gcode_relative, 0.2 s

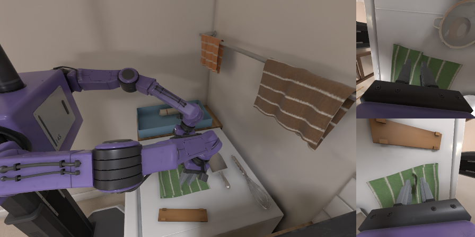R 533 -141 52, -40 0 -92, -92 -1 40, 25. L 539 56 52, -40 0 -92, 92 1 -40, 26. Base. Camera 430 -536 644, 16 81 -57, 98 -22 -2

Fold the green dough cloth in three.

T1 G91 G1 X13.2 Y0.2 Z-1.9 A-0.2 B-4.5 C-0.1 S28.8
T2 G91 G1 X14.2 Y-0.9 Z-1.6 A-0.1 B-4.5 C-0.1 S26.5
